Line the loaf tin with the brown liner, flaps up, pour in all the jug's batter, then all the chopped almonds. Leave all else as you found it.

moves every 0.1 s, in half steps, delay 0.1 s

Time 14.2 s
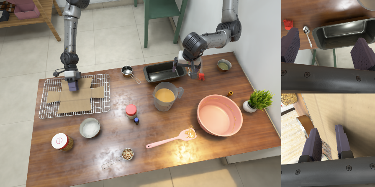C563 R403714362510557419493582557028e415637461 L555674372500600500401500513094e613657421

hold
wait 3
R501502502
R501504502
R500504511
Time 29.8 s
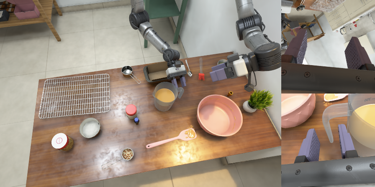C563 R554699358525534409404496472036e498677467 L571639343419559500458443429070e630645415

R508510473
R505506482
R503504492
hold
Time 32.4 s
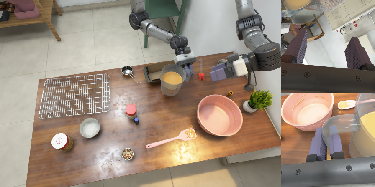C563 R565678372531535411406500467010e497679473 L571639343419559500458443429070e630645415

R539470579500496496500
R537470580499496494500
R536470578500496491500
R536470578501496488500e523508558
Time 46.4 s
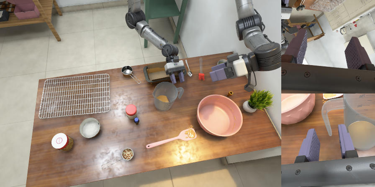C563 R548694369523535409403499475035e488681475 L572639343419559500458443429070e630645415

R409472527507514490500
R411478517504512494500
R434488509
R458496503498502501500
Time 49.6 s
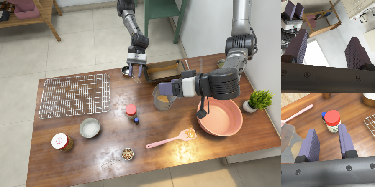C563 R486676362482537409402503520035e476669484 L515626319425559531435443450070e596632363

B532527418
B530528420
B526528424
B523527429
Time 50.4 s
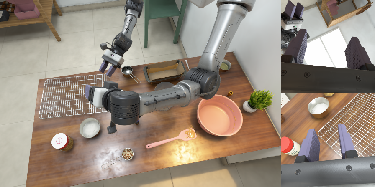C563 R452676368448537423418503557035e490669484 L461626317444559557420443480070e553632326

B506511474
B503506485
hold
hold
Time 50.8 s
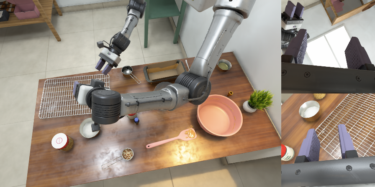C563 R448676371444537426421503561035e493669484 L455626319447559560419443484070e547632323

hold
hold
L502510494503496497506
L506524489507492492500
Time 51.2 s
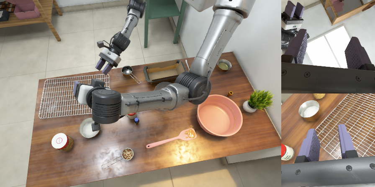C563 R448676371444537426421503561035e493669484 L455627319446559560419444483070e547632324

L513546479513484487500
L519566468518474483500
L531588458526464479500
L538600454528456478500
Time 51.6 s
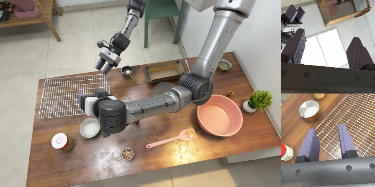C563 R448676371444537426421503561035e493669484 L459640313443558558418457462076e553637325

L545604452528450478500
L548604451526448479500
L552600450525446483500
L556598451523446487500
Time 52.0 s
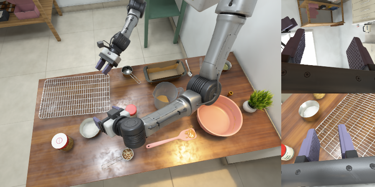C563 R448676371444537426421503561035e493669484 L468661302432557546434479428076e565646329

L560598452521444488500
L562596453518442489500
L564594454514442490500
L566594454511440493500
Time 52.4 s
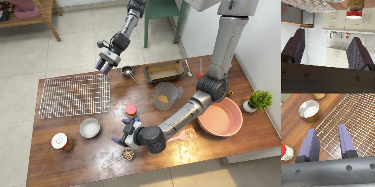C563 R448676371444537426421503561035e493669484 L483684291421558520473496404076e578653337

L568594455508440494500
L567592457508440496500
L556584459503446499500
L543574466500456500500
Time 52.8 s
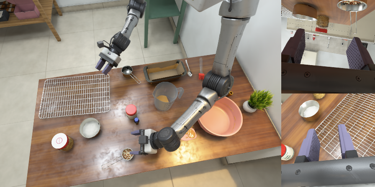C563 R448677371444537426421503561035e493669484 L495700283420559493509501400076e586660347

L520554477498470499500
L503536486498482499500
L494518492
hold
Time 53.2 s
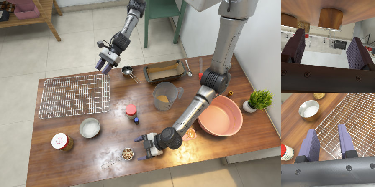C563 R448676371444537426421503561035e493669484 L497709280422559481524500403076e584662350

hold
hold
hold
hold
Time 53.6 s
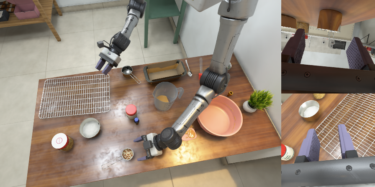C563 R448676371444537426421503561035e493669484 L497709280422559481524500403076e584662350

L488508498
L476518496
L460528493
L455534489
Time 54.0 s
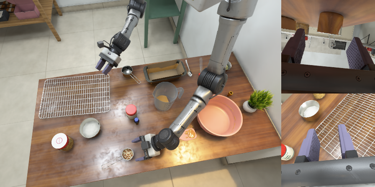C563 R448676371444537426421503561035e493669484 L493712279422559481524500403076e578661349

L455534489
L461530489500498500500
L473522493
L482514496
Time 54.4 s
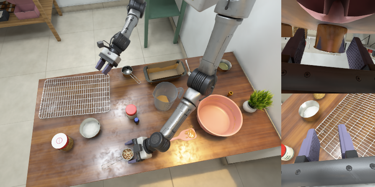C563 R448676371444537426421503561035e493669484 L485718277421559480524500403076e566658346

L492506499
hold
hold
L500500500500500500471
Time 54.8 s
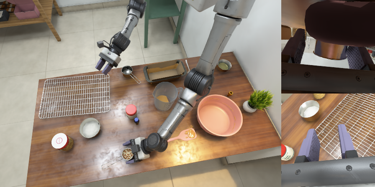C563 R448676371444537426421503561035e493669484 L484719277422559480524500403076e564657345

L501500498
hold
hold
hold
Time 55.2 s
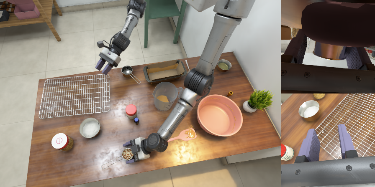C563 R448676371444537426421503561035e493669484 L484719276422559480524500403062e564657345

hold
hold
hold
hold
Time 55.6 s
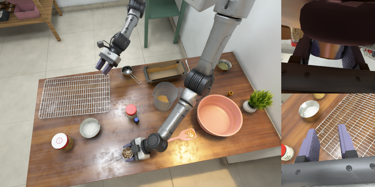C563 R448676371444537426421503561035e493669484 L484719276422559480524500403054e564657345

L499500502500500500490
hold
hold
hold
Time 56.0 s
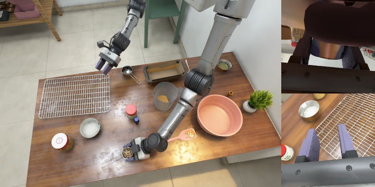C563 R448676371444537426421503561035e493669484 L484719277422559480524500403054e564657345

hold
hold
hold
L500490500
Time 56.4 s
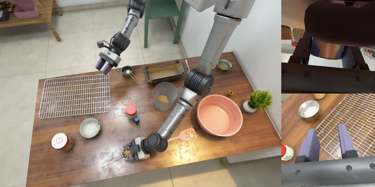C563 R448676371444537426421503561035e493669484 L484719277422559480524500403054e564657345

L501476503500502500500
L502452513500506500500
L505434529500512500500
L507420555500522500500e570516513
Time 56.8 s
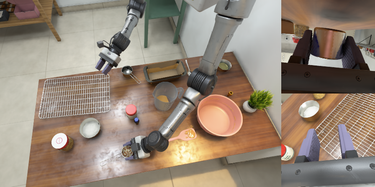C563 R448676371444537426421503561035e493669484 L484710279421559483521500402054e571659347

L510418579500530500500e574512512
L512424597500538500500e572508511
L515434606499544502500
L519444614501548503500
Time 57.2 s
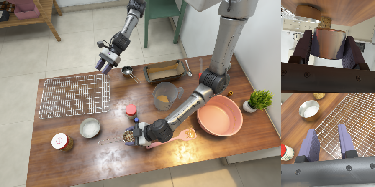C563 R448677371444537426421503561035e493669484 L487693301420559506492499400054e586661349

L523452615501552503500
L526458618499554502500
L529464617497556501500
L531470616497556501500
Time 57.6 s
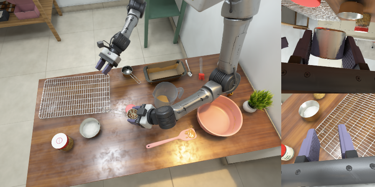C563 R448676371444537426421503561035e493669484 L492686322426559531460498408054e596660350

L532476614499556502500
L536482609497556501500
L536486607497556503500
L539490604494556504500
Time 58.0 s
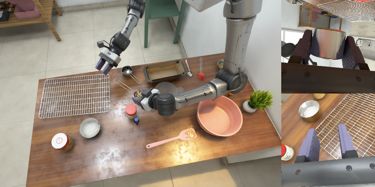C563 R448676371444537426421503561035e493669484 L499682345443560556428496431054e602659349

L541494604494556504500
L543498600494554506500
L545502599493554508500
L548508596490552511500
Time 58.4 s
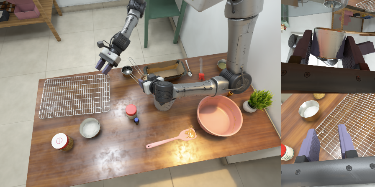C563 R448676371444537426421503561035e493669484 L510681369468562572406488468054e605658349

L549512594487550515500
L548516585484546518500
L543516575482538522500
L534514556484526524500
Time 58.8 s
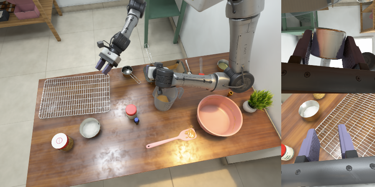C563 R448676371444537426421503561035e493669484 L518684384480567572403475497054e609658351

L523512537486514523500
L513508519491506516500
L505504510494502511500
hold
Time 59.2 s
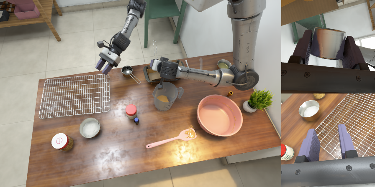C563 R448676371444537426421503561035e493669484 L521686390477570568407463505054e614657354

hold
L500500500500500500500
hold
hold
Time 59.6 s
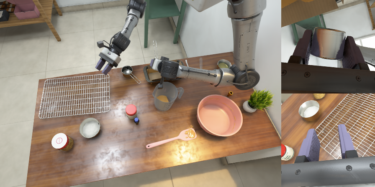C563 R448676371444537426421503561035e493669484 L521686390476570568407463506054e614657354

L500500500496500505500
L500500500494500511500
L500500500489500522500
L500500500484500530500
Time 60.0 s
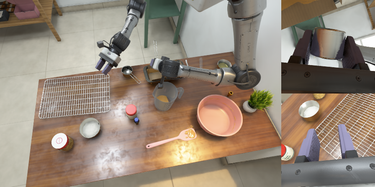C563 R448676371444537426421503561035e493669484 L521686390468571563412453508054e617657354

L501500498480500540500
L501500498477500543500e549486529
L502500501477500545500
L501498503477500543500
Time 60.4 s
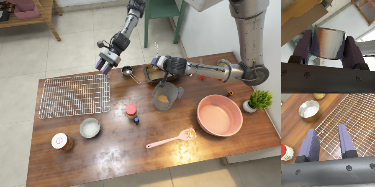C563 R448676371444537426421503561035e493669484 L522686390447567553430431518054e626654360

L504498501480498540500
L504496501482498536500
L504496501483500532500
L501498503486500529500
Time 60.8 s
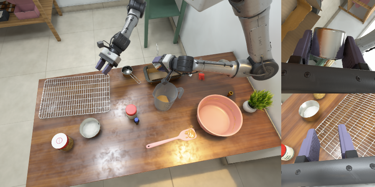C563 R448677371444537426421503561035e493669484 L522685391433559545447419526054e634650363

L504500501487500525500
L504500501487500525500
L506500502485500527500
L505498504487500527500
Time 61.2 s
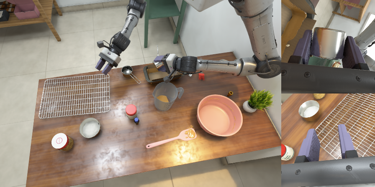C563 R448676371444537426421503561035e493669484 L523685391421548539465413536054e638647363

L505498504487500525500
L506496502487500525500
L506496502487500527500
L506494502487500527500
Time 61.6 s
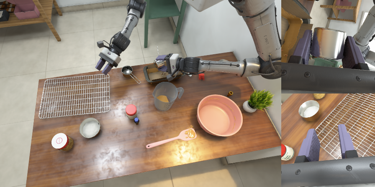C563 R448676371444537426421503561035e493669484 L524685392414537535480412543054e640643358

L505494504485500527500
L505496504485500527500
L507496504486500529500
L508496503486500529500
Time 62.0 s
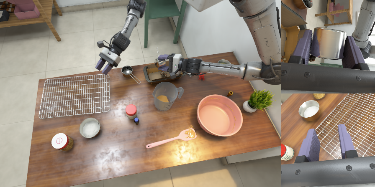C563 R448676371444537426421503561035e493669484 L525684392407521532500415553054e637640349

L508496503484500528500
L507498504485502527500
L507498504487502527500
L507498504487500527500
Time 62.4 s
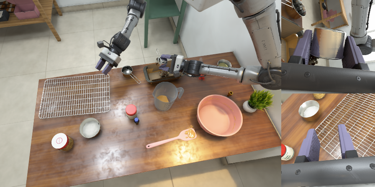C563 R448676371444537426421503561035e493669484 L527683393405505531516423562054e633640344

L507498504489500522500
L503498503493500515500
L502500501497500508500
L500500500
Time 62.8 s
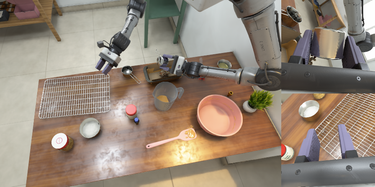C563 R448676371444537426421503561035e493669484 L528683394405497531523428565053e632641344

L500500500
hold
hold
hold
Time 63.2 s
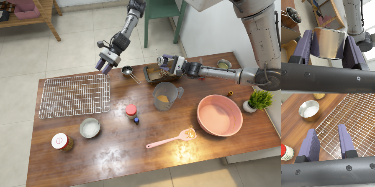C563 R448676371444537426421503561035e493669484 L528683394405498531523428565053e632641344

hold
hold
hold
L498500499501500496500
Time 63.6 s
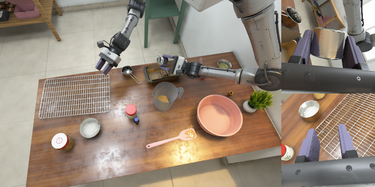C563 R448676371444537426421503561035e493669484 L528683394405498531523428565053e632641344

L496500499506500489500
L493502496512500477500
L491502495517500468500
L489504494520500458500
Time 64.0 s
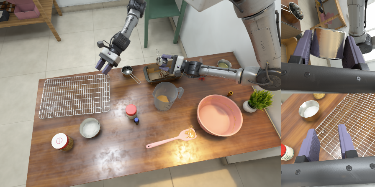C563 R448676371444537426421503561035e493669484 L526684393406512531509419558053e633640345

L487506494524500453500
L487506496525500451500
L489506496524500453500
L492506497525500451500
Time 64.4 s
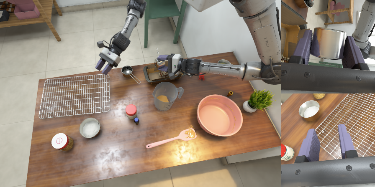C563 R448676371444537426421503561035e493669484 L524684392413535535483412545053e640643358

L492508493526500447500
L490506492527500444500
L490504492530500442500
L493504496530500440500
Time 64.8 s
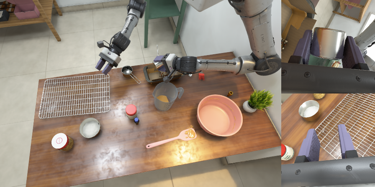C563 R448676371444537426421503561035e493669484 L522686390431557544449418527053e635651368

L496504499531500439500
L496502499531500439500
L498502499530500440500
L501500498530500442500
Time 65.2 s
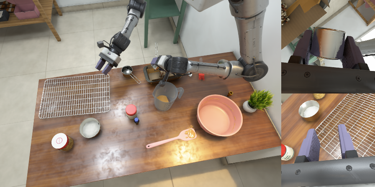C563 R448676371444537426421503561035e493669484 L521686390459570559419443511053e622657362

L498496493532500443500
L482488467532490449500
L462480437529476457500
L447478411526460466500
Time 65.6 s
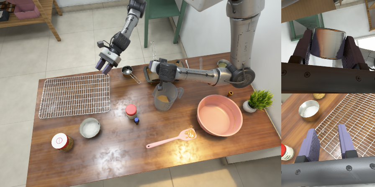C563 R448676371444537426421503561035e493669484 L517684384479566572403475495053e609660356

L443482399521450475500
L445488393516444484500
L446494389511440491500
L449498386510438495500
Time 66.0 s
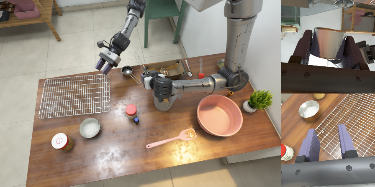C563 R448676371444537426421503561035e493669484 L506681362460561569411492456053e602660353

L450504382508438496500e479508506
L454510379506438496500
L456516378503438497500
L461522375503438499500
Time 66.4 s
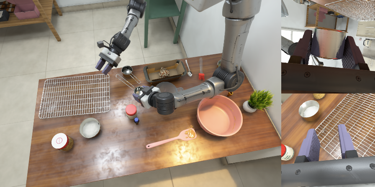C563 R448676371444537426421503561035e493669484 L495683334434559546442498419053e597662353

L464528374500438500500
L467532377500442500500
L470538381501444498500
L475544384499448497500
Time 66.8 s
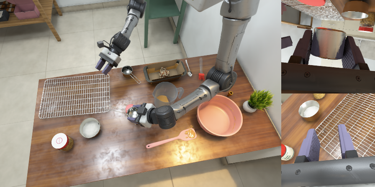C563 R448676371444537426421503561035e493669484 L488690309421559518479501402053e589663353

L480548390498452499500
L483552398498456499500
L485558405496460499500
L489560418496466499500
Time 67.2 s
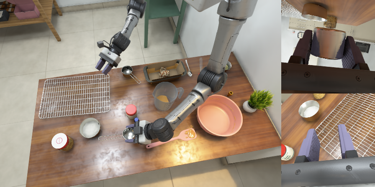C563 R448676371444537426421503561035e493669484 L485699290419559496506501400053e578662351

L493562432496472499500
L497562446498478499500
L496558461498484499500
L498552474497490497500
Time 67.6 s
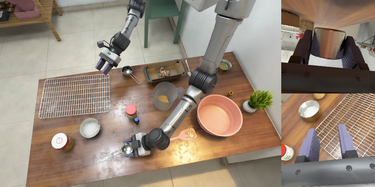C563 R448676371444537426421503561035e493669484 L484711279420558483522501402053e568659348

L501544485
L503534492498498499500
L501524496500498500500
L500512500
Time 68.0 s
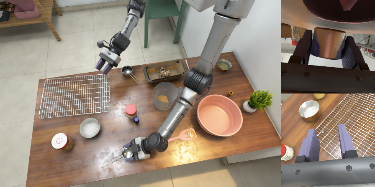C563 R448676371444537426421503561035e493669484 L484719277422559480525500403053e563657346

hold
hold
hold
hold
